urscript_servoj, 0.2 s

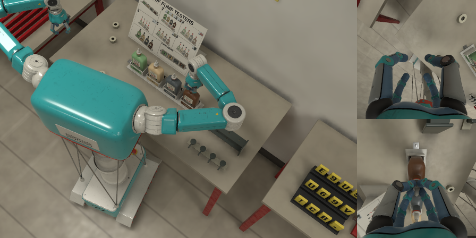R joints 54 79 -51 125 89 -88 -63, 365 -326 173, -1 2 -100, -51 86 2, 9, tips 0 -10 123, 11 0 123, 0 12 124, -12 0 123. L joints 77 93 -62 125 -73 91 36, 349 363 279, -1 1 -100, 97 -24 -1, 50, tips 0 31 123, 32 0 123, 0 -32 123, -31 0 123. Torso joints 474. Base. Camera -539 -561 1796, 40 13 -91, 40 -92 4
servoj([0.9350, 1.3750, -0.8955, 2.1779, 1.5527, -1.5391, -1.1019]) # right
rq_move(236) # right
set_thumb([0.000, -0.010, 0.123]) # right
set_index([0.011, 0.000, 0.123]) # right
set_middle([0.000, 0.012, 0.124]) # right
set_ring([-0.012, 0.000, 0.123]) # right
servoj([1.3371, 1.6260, -1.0819, 2.1781, -1.2804, 1.5903, 0.6351]) # left
rq_move(155) # left
set_thumb([0.000, 0.031, 0.123]) # left
set_index([0.032, 0.000, 0.123]) # left
set_middle([0.000, -0.032, 0.123]) # left
set_ring([-0.031, 0.000, 0.123]) # left
set_torso([0.474])
set_base([0.000, 0.000, 0.0000])

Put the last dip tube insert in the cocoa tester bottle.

servoj([0.9333, 1.3746, -0.8972, 2.1772, 1.5505, -1.5374, -1.1026]) # right
rq_move(255) # right
set_thumb([0.000, 0.001, 0.117]) # right
set_index([-0.004, 0.000, 0.115]) # right
set_middle([0.000, -0.004, 0.115]) # right
set_ring([0.002, 0.000, 0.115]) # right
servoj([1.3335, 1.6170, -1.0845, 2.1869, -1.2876, 1.5840, 0.6500]) # left
set_index([0.031, 0.000, 0.123]) # left
set_ring([-0.032, 0.000, 0.123]) # left
set_base([0.000, 0.000, -0.0004])
